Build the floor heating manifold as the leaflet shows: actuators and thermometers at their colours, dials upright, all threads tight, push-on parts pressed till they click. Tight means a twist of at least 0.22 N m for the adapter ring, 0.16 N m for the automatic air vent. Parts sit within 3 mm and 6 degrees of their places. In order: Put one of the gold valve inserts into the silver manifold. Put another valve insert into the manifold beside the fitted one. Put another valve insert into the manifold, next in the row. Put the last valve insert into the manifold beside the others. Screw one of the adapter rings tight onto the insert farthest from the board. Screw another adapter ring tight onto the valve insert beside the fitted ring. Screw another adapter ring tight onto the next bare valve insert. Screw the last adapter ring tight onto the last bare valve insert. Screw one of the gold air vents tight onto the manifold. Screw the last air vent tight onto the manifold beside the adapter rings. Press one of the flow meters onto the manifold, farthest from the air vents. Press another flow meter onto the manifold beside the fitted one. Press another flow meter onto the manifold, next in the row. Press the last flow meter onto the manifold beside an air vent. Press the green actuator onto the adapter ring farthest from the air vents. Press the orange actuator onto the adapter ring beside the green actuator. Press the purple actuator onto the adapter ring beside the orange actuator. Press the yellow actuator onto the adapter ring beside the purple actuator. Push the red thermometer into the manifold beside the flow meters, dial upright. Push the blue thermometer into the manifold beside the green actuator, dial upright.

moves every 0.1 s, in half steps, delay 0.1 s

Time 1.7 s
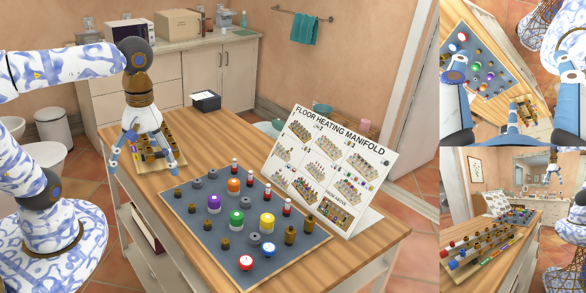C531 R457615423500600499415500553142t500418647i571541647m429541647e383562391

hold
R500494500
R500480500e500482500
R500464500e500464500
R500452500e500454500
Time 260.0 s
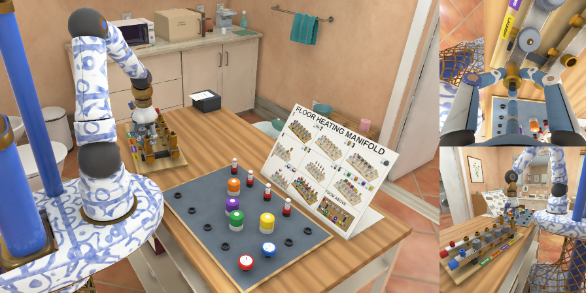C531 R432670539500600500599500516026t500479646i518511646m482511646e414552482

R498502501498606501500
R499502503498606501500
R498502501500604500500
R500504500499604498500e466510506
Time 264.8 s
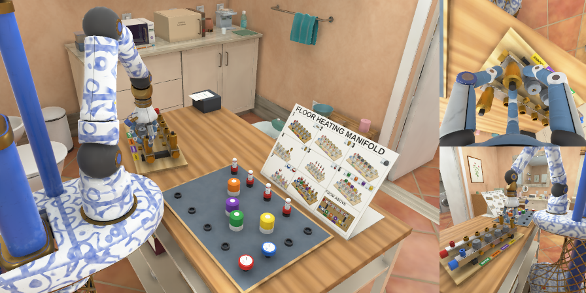C531 R432670539500600500440500580042t500471647i525515647m475515647e424551481

R500500500500404500500t500505500
R500500500500438500500t500505500i496498500m504498500
Rt500505500i495498500m504498500
Rt500503500i495498500m504498500
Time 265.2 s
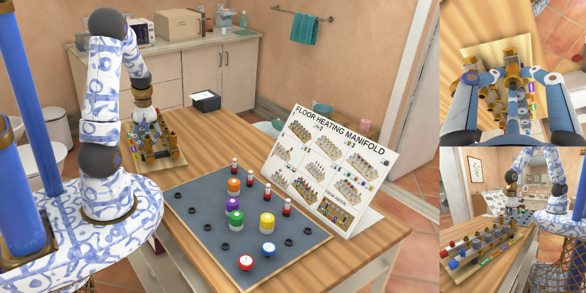C531 R432670539500600500406500535031t500477647i521512647m480512647e428551480

Rt500500499i499500500m504498500
Rt500504498i496497498m504498498
R500500500500506500500t500510496i490494495m510494495
R500502500500542500500t500514495i485491493m514492493
R500502500498582501500t500511496i488493494m511494495
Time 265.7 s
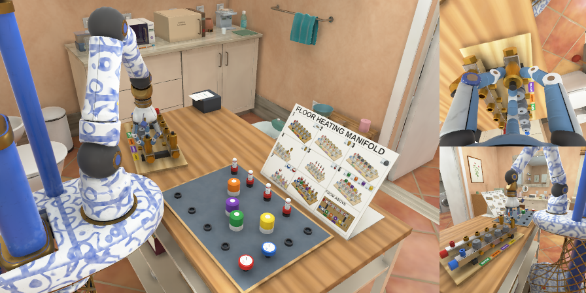C531 R432670539500600500407500537028t500478647i519511647m482511647e428551480

R498500501498604501500i487493494m511493495e476500505
R498500501500606500500t500512495i485492493m512491493
R498500501500606500500t500513494i484492492m514490492
R500500500500606500500t500514494i483492492
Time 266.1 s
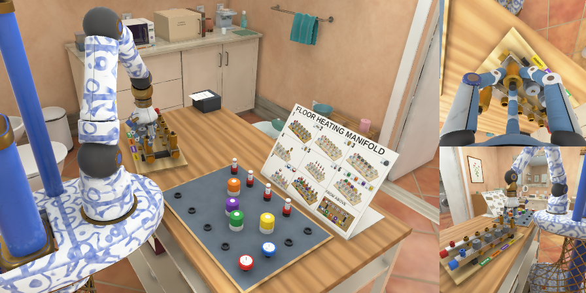C531 R432670539500600500451500587026t500479647i519510646m482510646e424551481

R500502500500606500500m515491492
R498502501500606500500
R498500501498606501500
R498502501498606501500
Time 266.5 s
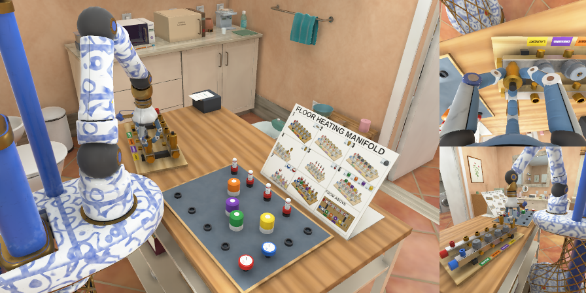C531 R432670539500600500517500599026t500479646i518511646m482510646e420551481

R498502501500606500500e475504503
R498502501500606500500i485490492
R498502501500606500500
R501502502500606500500
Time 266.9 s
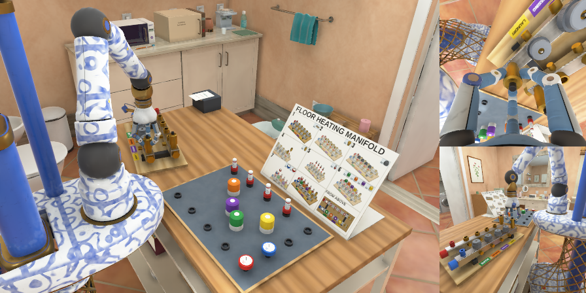C531 R432670539500600500582500558026t500479646i518511646m481510646e416552482

R500502500500604500500
R498502501498604501500e472506506
R498502501498606501500
R499502503500606500500
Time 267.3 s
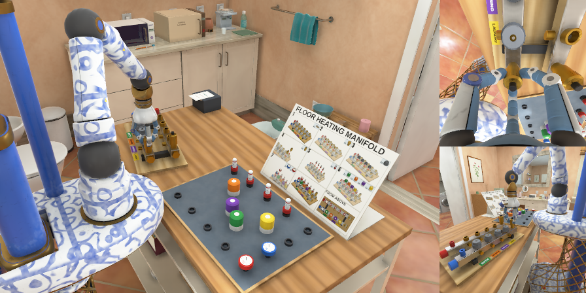C531 R432670539500600500597500474026t500479646i518511646m482511646e411553483

R500502500500606500500
R500504500498606501500
R500504500497604499500e463514510
R500504500497606499500
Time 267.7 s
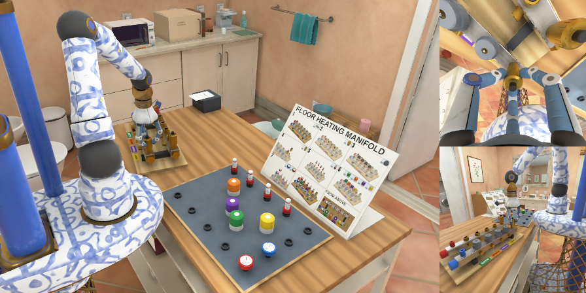C531 R432670539500600500551500414026t500480646i518511646m482511646e406554484

R500504500498606501500
R500504500498598501500
R500504500500562500500
Rm515489492
